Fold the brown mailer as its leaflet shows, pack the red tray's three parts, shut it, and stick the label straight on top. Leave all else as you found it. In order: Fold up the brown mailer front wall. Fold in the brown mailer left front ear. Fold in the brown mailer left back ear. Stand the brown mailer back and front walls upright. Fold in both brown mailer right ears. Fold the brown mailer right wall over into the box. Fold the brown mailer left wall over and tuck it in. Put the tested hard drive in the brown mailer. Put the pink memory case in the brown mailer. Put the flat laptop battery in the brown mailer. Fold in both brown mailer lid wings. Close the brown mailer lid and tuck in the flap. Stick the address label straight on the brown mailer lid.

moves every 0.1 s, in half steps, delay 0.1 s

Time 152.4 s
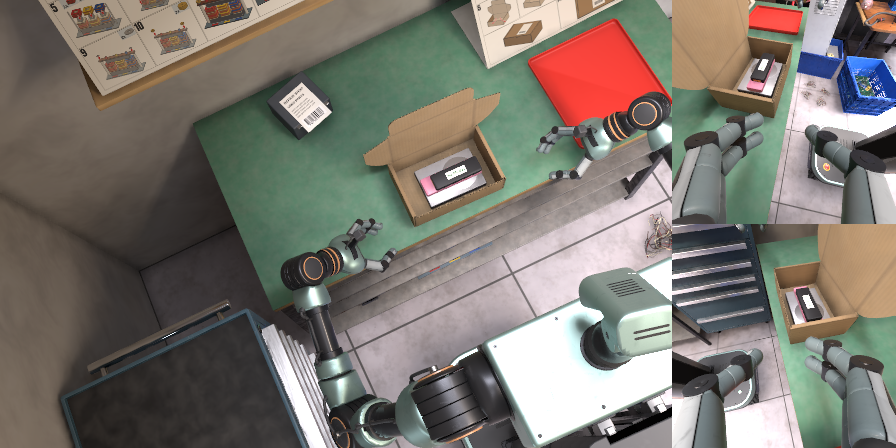C573 R568901394426564482476500597046t500468646i512531647m488531647e647876334 L475900351564564542555500417046t500532645i512470647m488469647e464875252

hold
hold
hold
hold
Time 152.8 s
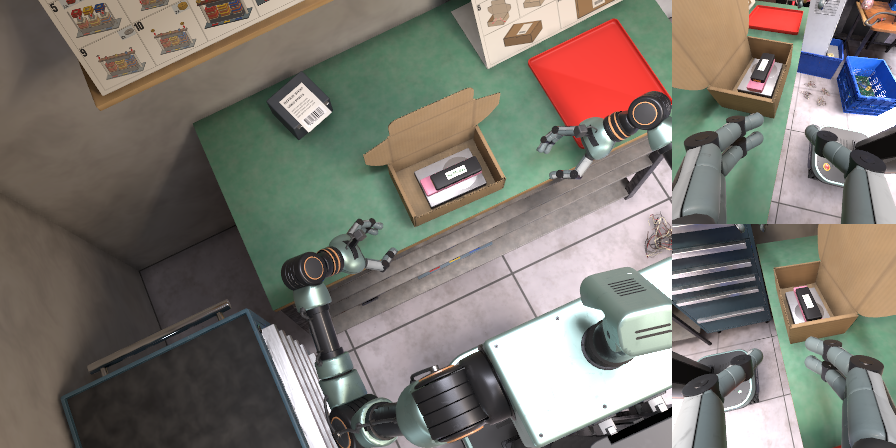C573 R568901394426564482476500597046t500468646i512531647m488531647e647876334 L474901351564564542555500417046t500532645i512470647m488469647e464875253

R487498531502500501500t500502500i500497500m500498500 L487498533502500501500t500498500i500502500m500502500
R470498566507500502500t500510500i500489500m500490500 L471498569505498503500t500490500i500510500m500510500
R461498585507500502500t500512500i500487500m500488500 L465498590506498505500t500488500i500512500m500512500
R461498585507500502500t500504499i500496499m500497499 L464500588506498505500t500497499i500502499m500503499
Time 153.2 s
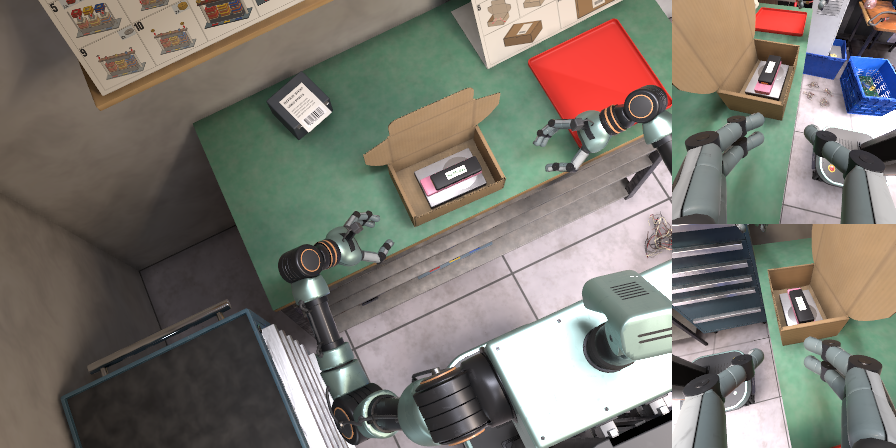C573 R565900401425564483476497597040t500471646i512528647m488528647e640877339 L472900358563564544556502417040t500529646i512472647m488472647e465876261

R462496581509500501500t500513496i500489497m500490497 L467496585507498504500t500488496i500509497m500510497
R464494576509502501500t500503499i500497499m500497499 L468496581507498504500t500497499i500503499m500503499
R465494578509502503500t500512497i500490498m500490498 L466494581506498506500t500487497i500511498m500510498
R463496576509502503500t500498502i500501501m500501501 L471496582506498506500t500482492i500515495m500515495
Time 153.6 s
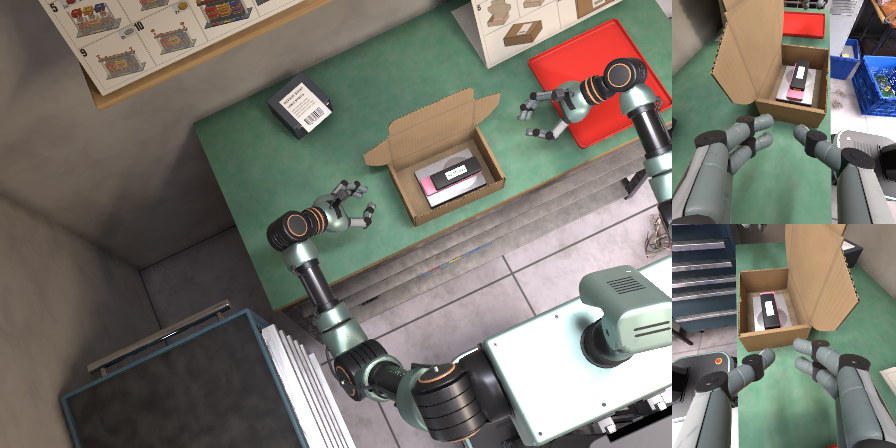C573 R557900419424564486476492597017t500483643i512517645m488518645e626873351 L464900378561563547556507418019t500518643i512482645m488482645e467874280

R449498559t500503500i500497500m500498500 L491496580506498505500t500502501i500499501m500499501
R441498533504500501500t500495502i500504501m500503501 L517498570505498503500t500509504i500494503m500494503
R443496505i500503501m500502501 L535498548
R454494485 L542496527
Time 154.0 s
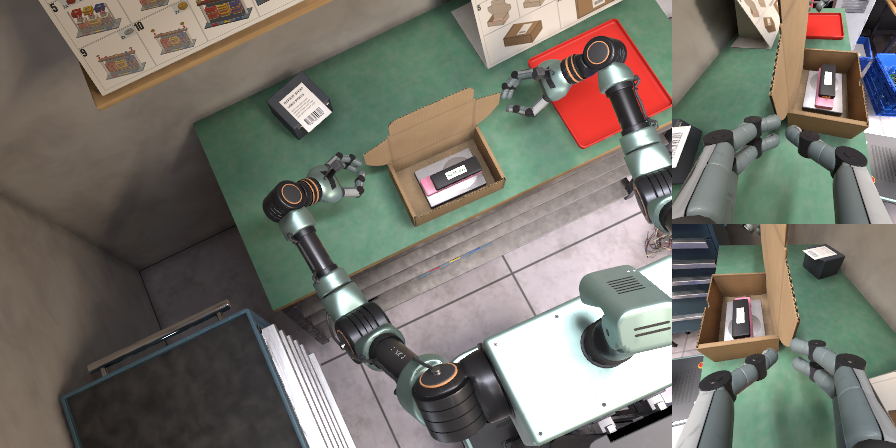C573 R546900432423563489476488596014t500485644i512515646m488516645e614866361 L462900395560563550557511418011t500514643i512486645m488486645e468867297

R474494483502502499500 L528496510t500502501
L511496501
hold
R500500500
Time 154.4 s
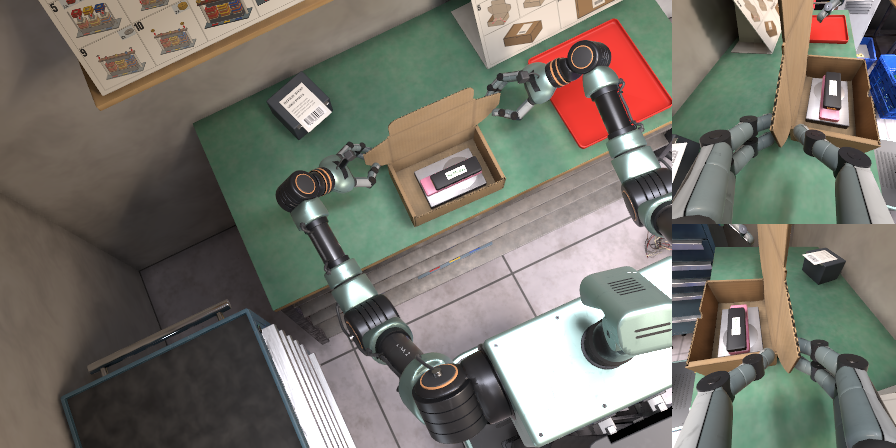C573 R540900430423563490477487596019t500481645i512518647m488518646e609867360 L468900399559563551557512419019t500519645i512483647m488482647e472868299

hold
hold
hold
L503496497
